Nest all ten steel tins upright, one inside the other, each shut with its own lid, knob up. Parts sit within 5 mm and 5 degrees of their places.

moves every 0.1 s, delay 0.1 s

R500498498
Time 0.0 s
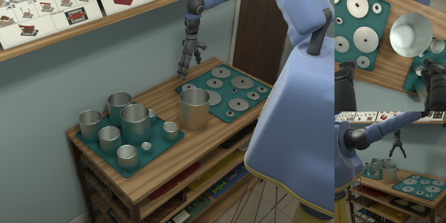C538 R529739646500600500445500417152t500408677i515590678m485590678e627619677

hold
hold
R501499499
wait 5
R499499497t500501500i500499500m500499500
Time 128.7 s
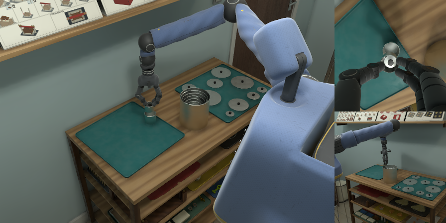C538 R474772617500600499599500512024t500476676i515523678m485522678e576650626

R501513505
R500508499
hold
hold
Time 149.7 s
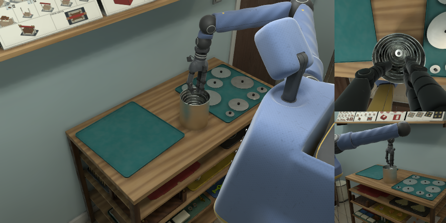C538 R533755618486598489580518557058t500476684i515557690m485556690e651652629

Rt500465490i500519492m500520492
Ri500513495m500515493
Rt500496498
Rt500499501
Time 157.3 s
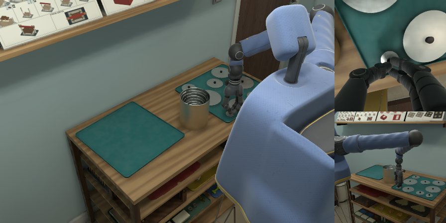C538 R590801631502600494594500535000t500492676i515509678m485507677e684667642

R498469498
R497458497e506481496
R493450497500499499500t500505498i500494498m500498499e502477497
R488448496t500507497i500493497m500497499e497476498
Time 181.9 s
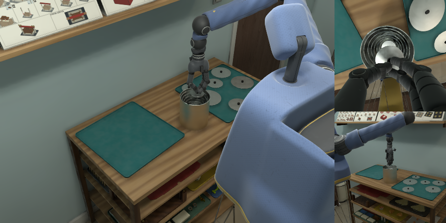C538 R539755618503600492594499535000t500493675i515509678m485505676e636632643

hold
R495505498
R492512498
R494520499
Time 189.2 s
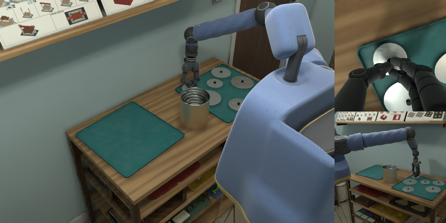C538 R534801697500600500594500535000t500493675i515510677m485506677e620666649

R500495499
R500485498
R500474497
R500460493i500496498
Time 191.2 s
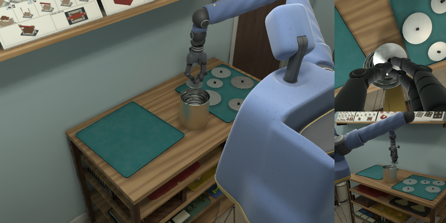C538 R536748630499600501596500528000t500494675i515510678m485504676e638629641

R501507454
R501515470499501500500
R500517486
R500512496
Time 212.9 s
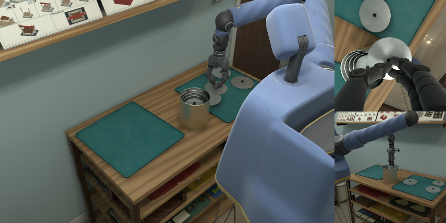C538 R561749622500600501591500458000t500492676i515508679m485504677e664633640

R469506477
R482515485
R494517493
R500511498
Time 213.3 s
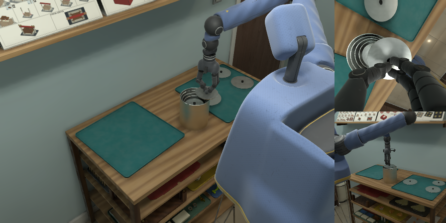C538 R550752615501600500591499458000t500492676i515508679m485504677e647631642

R501504498
hold
R499498498
hold
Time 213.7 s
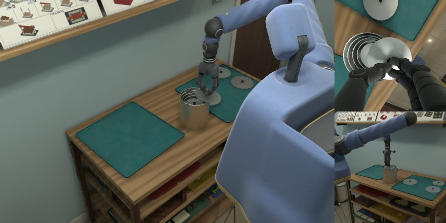C538 R550755614500600500591500458000t500492676i515508679m485504677e647634643

hold
R489498501501500502500
R477498503502500504500
R468498504503500505500
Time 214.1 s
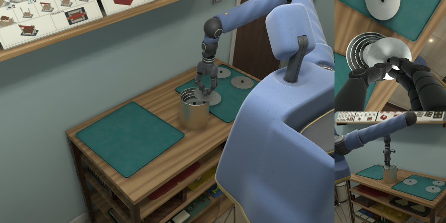C538 R547754615498600501591502458000t500492676i515508679m485504677e646634643

R467500504503500505500e483502501
R478509502502500504500e488507502
R491519501e494513504
R499525499
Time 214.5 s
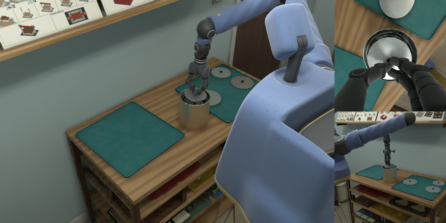C538 R536757617493600504591508458000t500492676i515508679m485504677e638634643

R500523499
R500517498
R500509498
R501504497
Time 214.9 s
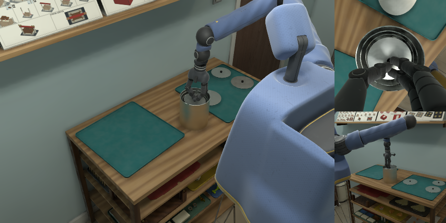C538 R536767618492600504591508458000t500492676i515508679m485504677e636640645

hold
R501501498500500498500
R499502499498500496500
R498504499497500495500
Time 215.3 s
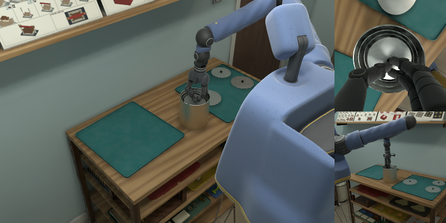C538 R536768617494600504591507459000t500491676i515508678m485504677e636641646

R498503500497500495500
R499501499498500496500
hold
hold
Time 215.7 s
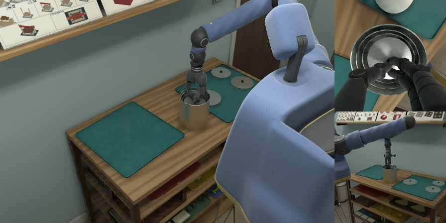C538 R535769618500600500591500458000t500492676i515508678m485504677e631642646

hold
Rt500508496i500491496m500497498
Rt500500498i500499498m500504500
Rt500492500i500508499m500512501
Rt500489501i500511500m500514502
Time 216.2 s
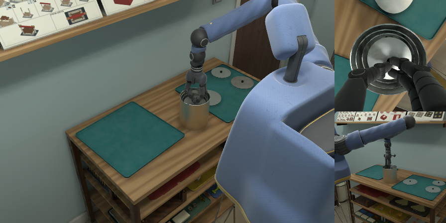C538 R535769618500600500591500458000t500491675i515508678m485505676e630642646

Rt500489502i500511501
Rt500494501i500506501
Rm500502500
hold
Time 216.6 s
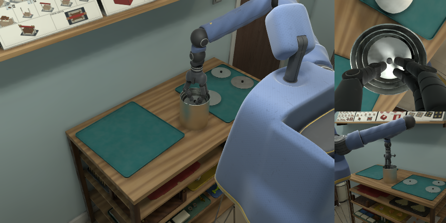C538 R535769618500600500591500458016t500480677i515518678m485518678e630642646

R499497499
R499494499
R500489499
R500482498
R500479498e505488497
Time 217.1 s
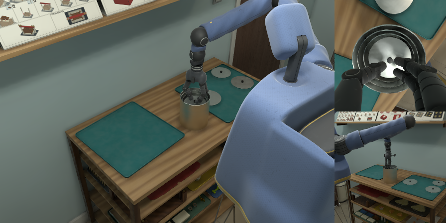C538 R535767618500600500591500458016t500480677i515518678m485518678e631641645

R500479499
R500485499
R500492499
hold
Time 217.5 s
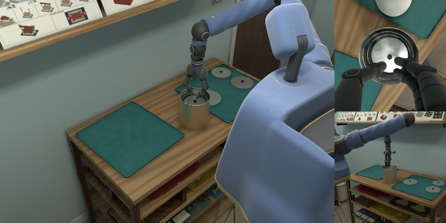C538 R535760618500600500591500458016t500480677i515518678m485518678e633636644

hold
R499499498t500501500
Rt500506501i500499502m500499502
Rt500532499i500496507m500497507
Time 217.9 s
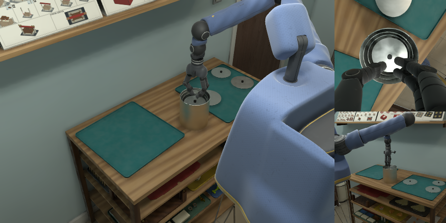C538 R535759618500600500591500458016t500480677i515518678m485518678e633636644

Rt500555490i500494508m500494508
Rt500560479i500494508m500494508
Rt500539482i500494504m500494503
Rt500527484i500489500m500492500
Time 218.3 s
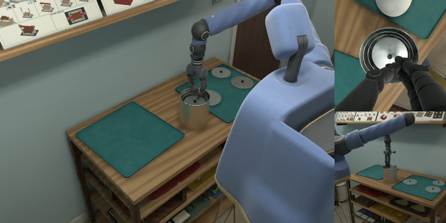C538 R535759618500600500591500458000t500518677i515523689m485523689e632636644

Rt500526482i500487499m500493500
Rt500525482
R499499499500499500500t500521484i500489499m500492500
R495500501500494500500t500522482i500490499m500491499
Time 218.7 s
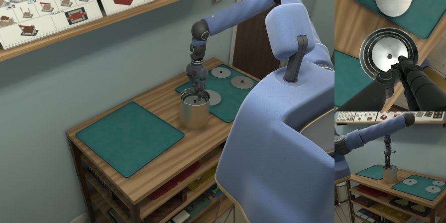C538 R535759618500600500591500458000t500523675i515530692m485530692e632636644

R490502504501488500500t500522482i500489499m500489499
R485504507501482500500t500525480m500485498
R482505509500477500500t500525480
R482506509500475500500t500524480i500491499e484499498
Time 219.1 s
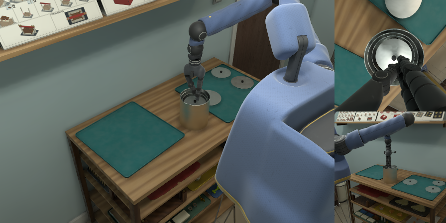C538 R533760619500600500595500469000t500521676i515528692m485528692e629636644

R483507509500475501500m500489499
R484506509501477501500t500524479i500491499m500491499
R487507507501480500500t500525478i500492499
R492509504501488500500t500524478m500489499
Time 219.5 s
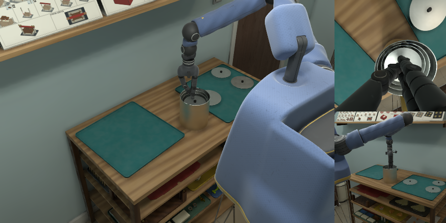C538 R525764624500600499600500505000t500521675i515528692m485528692e622636643

R497510500t500523478i500494499m500490499
R499506500t500523478i500493499m500489499
R498501501500500501500t500523477i500493499m500488499
R497498501t500523478i500491499
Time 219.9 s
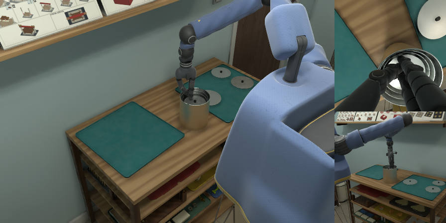C538 R522768626500600500598499519000t500522674i515528691m485528692e619638643

R498498500t500519481i500490499
R499498500t500520480
Rt500520481i500490499
R500498497t500521480i500490499
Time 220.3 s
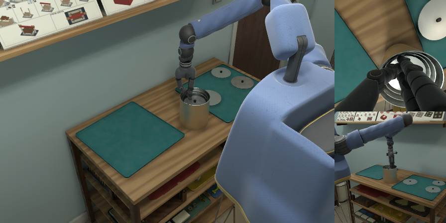C538 R522768627500600500598500519000t500520673i515526691m485526692e619638643

R501499496i500494499
R501499496t500522480i500491499
Rt500522480
Rt500523480
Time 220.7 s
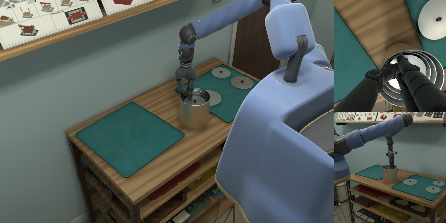C538 R522768626500600500598500519000t500518673i515526691m485525691e619638643

Rt500522480
R500497499t500523480
R500491499t500522481
R500484498t500523480
R500478498t500522481
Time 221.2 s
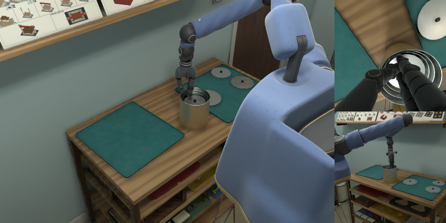C538 R522767626500600500598500519000t500519673i515525691m485525691e620637643

R500474498t500523480e503485495
R500470499t500522481
R500471499t500523480
R500488499t500522481m500492499
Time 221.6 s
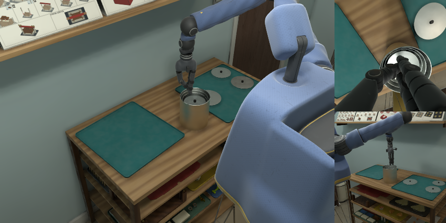C538 R522756626499600500598501519000t500519673i515525691m485525691e622631641

R500505498t500523480
R499510499t500523481
Rt500523480
Rt500523481
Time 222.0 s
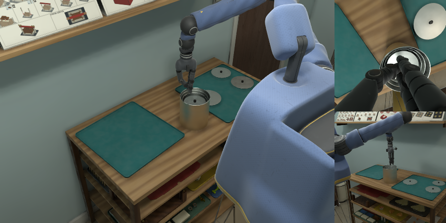C538 R522756627500600500598500519000t500519673i515525691m485525691e622630641

Rt500523480
Rt500523481
Rt500523480
Rt500515487i500496500m500497500
Rt500493500i500518501m500516501
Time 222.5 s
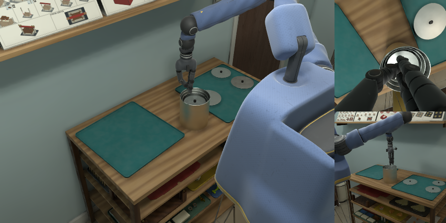C538 R522756626500600500598500519000t500519673i515525691m485525691e622630641

Rt500452511i500539498m500539498
Rt500412508i500557490m500564488
R500498498t500399499i500552487m500549489
Rt500435493i500536487m500527492
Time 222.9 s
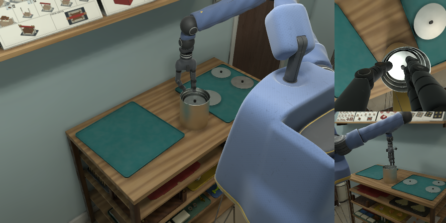C538 R522756626500600500598500519059t500477684i515558690m485558690e622631641

Rt500464491i500520492m500515494
Ri500512494
Rt500494498m500506498
hold
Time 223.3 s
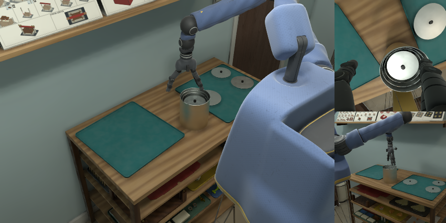C538 R522756626500600500598500519152t500408676i515585682m485590680e622630641

Rm500501499
R502498502t500514501i500497497m500491500
R506495509500501499500t500516501i500494496m500489498
R512496520500502499500t500514501m500490498
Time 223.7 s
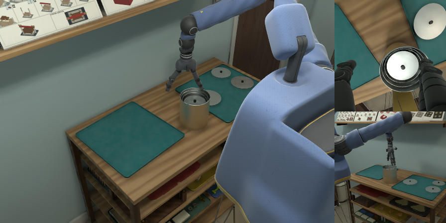C538 R522755627500600500598500519152t500409675i515586682m485589681e622630641

R518500530500503500500t500509500i500497496m500496496
R523506538500504500500t500507500i500493498m500493498e526507505
R526508544500505500500t500506500i500490499m500491499e525507504
R525509545501505500500t500506500i500488500m500488500
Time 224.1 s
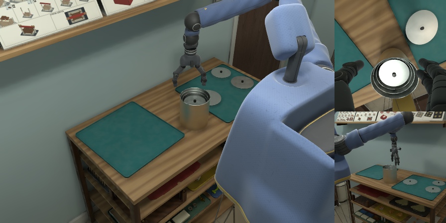C538 R530756639500600499599500515128t500426676i515576678m485576678e631632642

R526511545501506500500t500506500i500488500m500488500
R526511545501506500500t500506500i500487500m500488500
R526511545501507500500t500506500i500488500m500488500
R526512546501507500500t500507500i500487500m500488500e517512503
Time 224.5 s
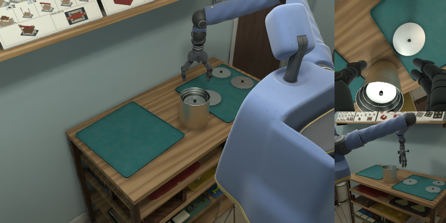C538 R541761658500600499600500507106t500433676i515561678m485562678e641636644

R526513545501507500500t500508500i500487500m500488500e513512503
R526512545501507500500t500508500i500488500m500488500e512512503
R526512544501507500500t500509500i500488500m500488500
R527513544501507500500t500509500i500488500m500488500
